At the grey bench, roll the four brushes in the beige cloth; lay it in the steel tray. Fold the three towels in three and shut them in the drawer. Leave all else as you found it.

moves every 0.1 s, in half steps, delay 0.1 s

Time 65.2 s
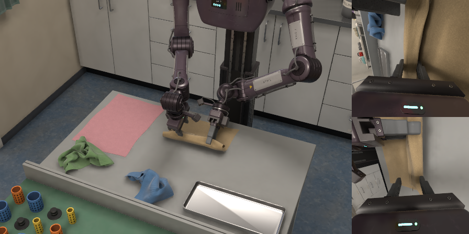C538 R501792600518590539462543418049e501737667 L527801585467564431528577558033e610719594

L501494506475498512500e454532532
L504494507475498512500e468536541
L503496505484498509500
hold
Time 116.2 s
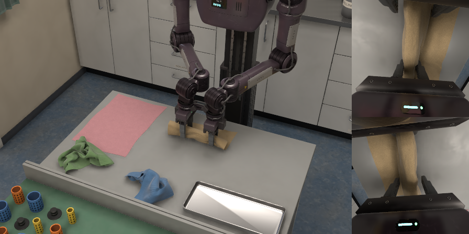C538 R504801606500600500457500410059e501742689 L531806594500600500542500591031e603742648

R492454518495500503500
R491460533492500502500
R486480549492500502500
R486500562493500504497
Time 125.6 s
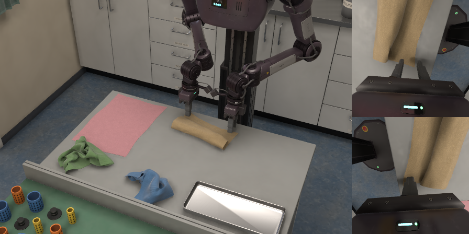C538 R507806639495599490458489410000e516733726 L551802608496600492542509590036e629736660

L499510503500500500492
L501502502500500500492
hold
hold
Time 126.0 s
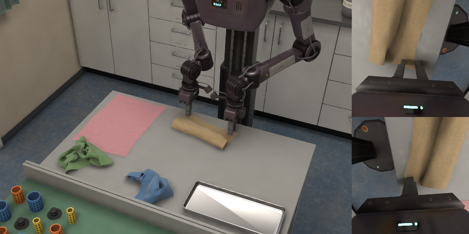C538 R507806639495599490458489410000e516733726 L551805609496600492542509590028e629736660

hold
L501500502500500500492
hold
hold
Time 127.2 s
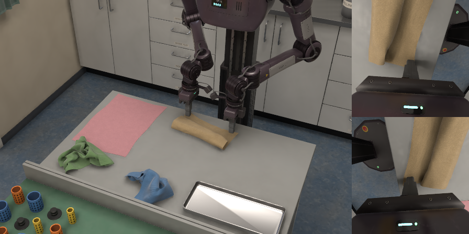C538 R507806639495599490458489410000e516733726 L551805609497600492542509590000e629736659

R502504504 L501496502
R502494504e507486501 L499488503e498488505
R502476504e507468501 L499472503e498472505
R501460502e504458500 L499458503e499458503
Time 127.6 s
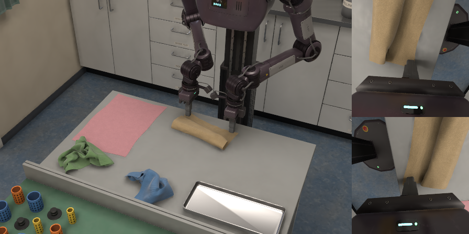C538 R507806640495599490458489410000e516732726 L551803609497600492542509590000e629735659

R501456502e503456501 L501456502e501456502
R501462502e503458501 L501462502e501460502
R499476503e503472501 L501478502e501474502
Le501490502
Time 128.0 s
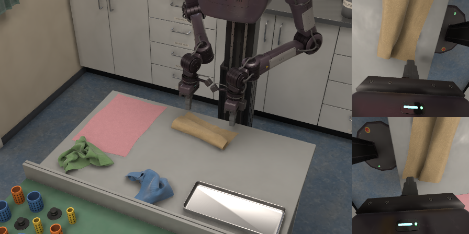C538 R507797640495599490458489410000e517723726 L551794609497600492542509590000e629726659

hold
hold
R501498502
hold
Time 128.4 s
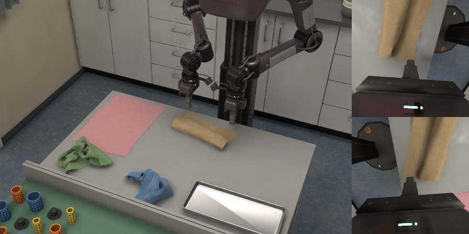C538 R507796640495599491458489410000e517721726 L551794609497600492542509590000e629725660

hold
L500498500
R499500498 L499498498 B498500500
R496500493 L497498495 B496500500
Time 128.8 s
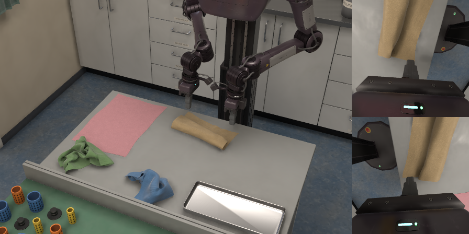C538 R507796640495599490458489410000e517722726 L551794608497600492542509590000e629725659

R495498491 L495498491 B494500500
R493498488 L493498488 B491500500
R491500484 L491500484 B489500500
R491500480 L491500480 B487500500
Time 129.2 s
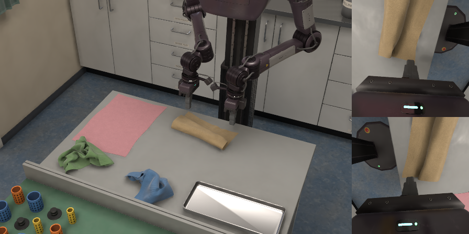C538 R507796639495599491458489410000e517723727 L551794608497600492542509590000e628726661

R490498478 L489498476 B486500500
R488498475 L486498475 B486500500
R485498474 L489500476 B485500500
R488500475 L488498475 B485500500
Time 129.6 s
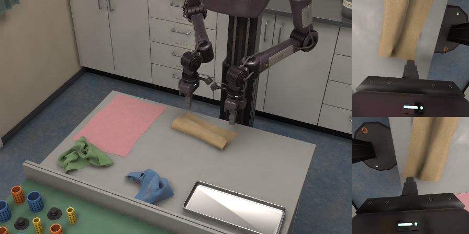C538 R507796640495599490458489410000e518725727 L551794609497600492542509590000e626727665

R489500476 L488498475 B485500500
R490498478 L487498477 B486500500
R490498478 L490500478 B487500500
R491500480 L492500482 B488500500
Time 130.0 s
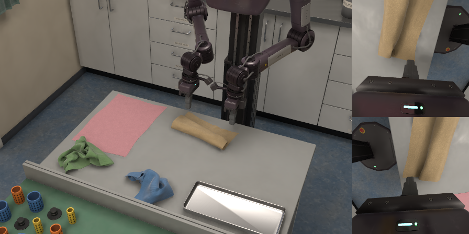C538 R507796640495599490458489410000e519727728 L551794609497600492542509590000e623729668

R490500482 L491498484 B490500500
R493498488 L493498488 B492500500
R496498493 L497498490 B495500500
R498500496 B497500500
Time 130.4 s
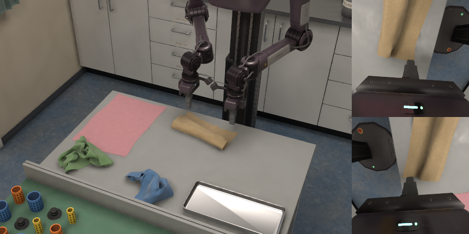C538 R507796640495599490458489410000e520728728 L551793609497600492542509590000e622730671

L500500500
hold
R501498502
hold
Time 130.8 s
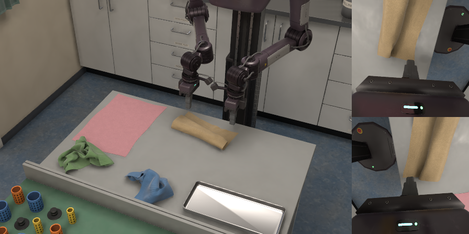C538 R507796640495599491458489410000e520728728 L551794609497600492542509590000e622730671

hold
R501498502499516498507 L501498502500488500507
R501500502501530497508 L501498502501474502508
R503500501501536497500 L501500502503468501500
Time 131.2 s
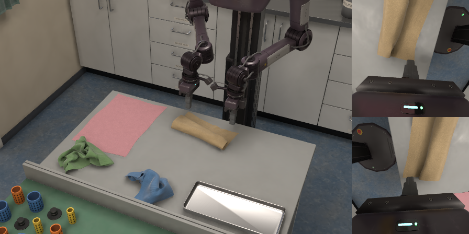C538 R507796640495599490453489412000e521728728 L551794609497600492539509592000e622730671

R503498501501536497510 L499500503503468501507
R501498502501536497500 L498500501501470502500
R501500502501536497507 L499500503501470502503
R501500502501536497500 L501500502501470502500
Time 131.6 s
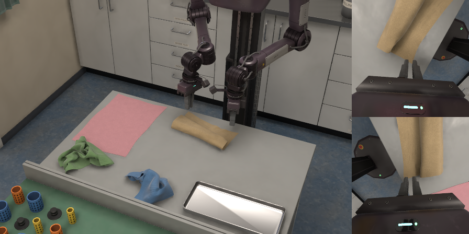C538 R508796640495600493431491428010e522728725 L551794609498600493516508598011e621730671

R501498502501534497504 L501500502503470501504
R503498501500534496500 L501500502503470501500
R503500501500534496503e508500489 L499500503501470502503
R502500504501536497500e496502493 L499500503501470502500
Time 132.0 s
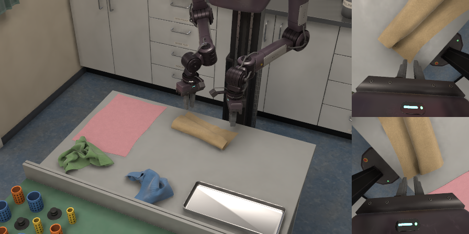C538 R508796640496600494414494449017e526728722 L551794609499600494493506600018e619730671

R501498502501536497503e494502494 L501500502503470501503
R501498502501536497500 L500502500503468501500
R501500502501534497504e504500491 L500502500501468502504
R501500502501534497500e500502496 L501502502501470502500
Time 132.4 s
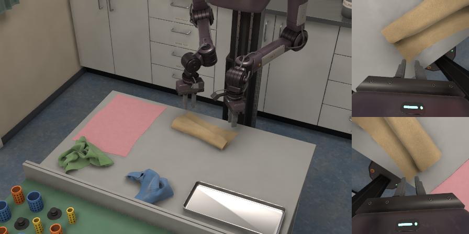C538 R508796640497600496403496474023e526728720 L551795609499600495469504595024e617730671

R502500504501532497500e492502498 L500502504501472502500
R501500502499520498500e477504508 L499500503501484502500
Re464506518 L501498502500496500500
R499498503e461504520 L501498502
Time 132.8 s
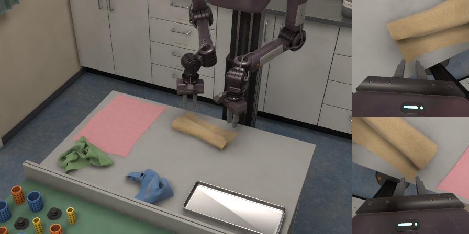C538 R508796640498600496400498496027e523729721 L551795609498600496452503588028e616730672

R501498502500500500500e465502519 L501500502500500500500
Re471500518 L501500502
R501500502500500500503e478498519 L501500502500500500503
R502498504499512498500e489498513 L501500502500490500500
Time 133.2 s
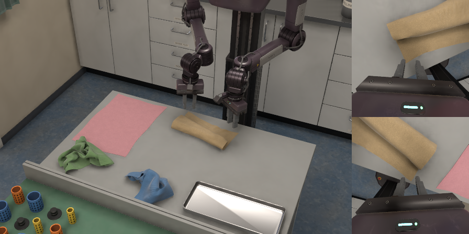C538 R508796640498600496400497496027e515729725 L551795609498600496452503587028e616730672

R502498504499526498500 L501500502501478502500
R504500503501534497500 L501502502503470501500
R503502501501536497500 L501506502502468499500
R501506502501536497500 L499508503502468499500
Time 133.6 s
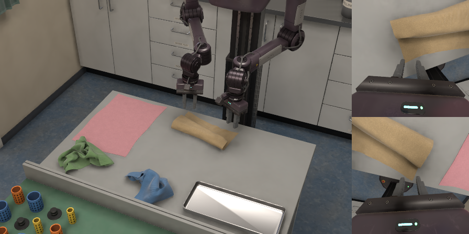C538 R509796640498600497401499512030e514729726 L551796609499600497440502580031e614730672

R503508501502534499500 L499510503503466501500
R502512504502534499500 L501510502503466501500
R502512504502536499500 L502514504502466499500
R503512505502536499500 L501514502502466499500
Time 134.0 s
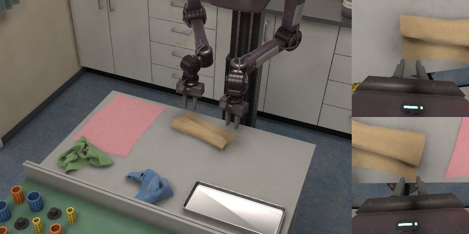C538 R509798640499600498408500538030e518729723 L551798609499600499422500562031e611730672

R504512503502536499500 L501514502502468499500
R502510504502524499500 L501510502500478500500
R500504500500510500500 L501504502500490500500
hold
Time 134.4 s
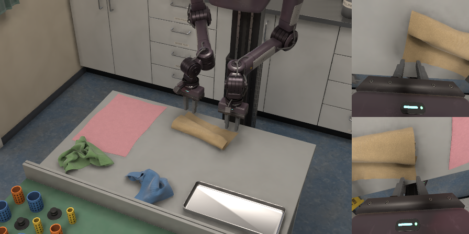C538 R509801641500600500420500559030e523729721 L551801609500600500410500543031e608730673

hold
hold
hold
Re486502508
Re479502512
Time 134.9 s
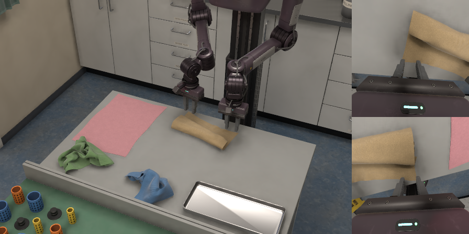C538 R509801640500600500420500560030e523729721 L551801609500600500409500542031e607730673

R501504502 L500504500
R503512501500502500500 L501514497
R505518502500504500500 L501518497500502500500
R505520502500504500500 L501520497
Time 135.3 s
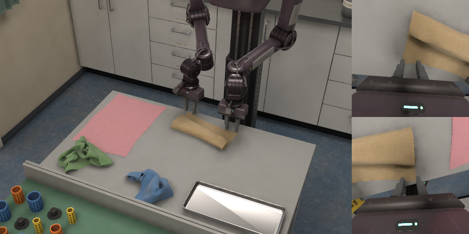C538 R509803640500600500421500561030e522729722 L551803609500600500409500542031e606730673

R503514501 L501514497
R501506502500502500500
hold
hold
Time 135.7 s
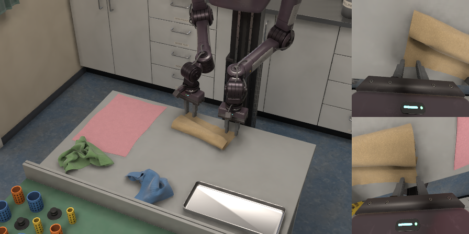C538 R510806640500600500422500562030e525728721 L551806608500600500410500543031e604730674

hold
L501500502
R501502502 L501504502
R501504502 L501504502
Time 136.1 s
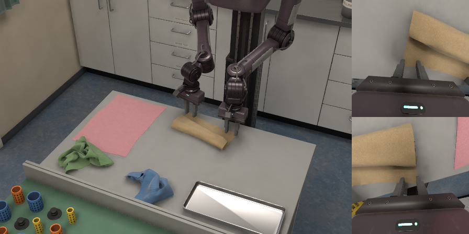C538 R510806640500600500422500563030e525728721 L551806608500600500410500543031e604730674

R501504502 L501504502
R499504503 L501506502
R499506503
hold
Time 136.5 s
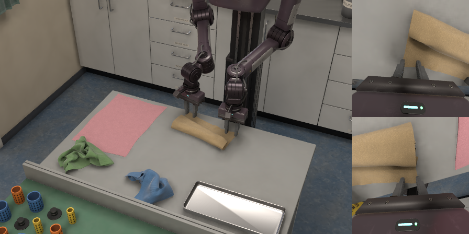C538 R510806640500600500422500563030e526728721 L551806608500600500410500543031e604730674

R499504503500500500493 L501504502500500500493
R501504502
R503504501500500500490 L499504503500500500490
L497504504
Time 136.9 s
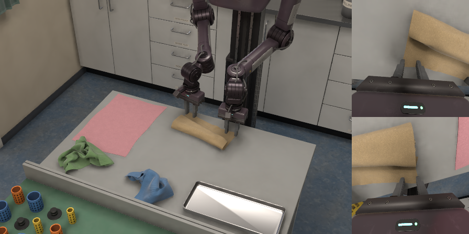C538 R510806640500600500422500563030e526728721 L551806608500600500410500543031e604730674

R503504501500500500490 L498504505500500500493
R503504501500500500493
R503504501500500500490 L500504504500500500496
R503504501
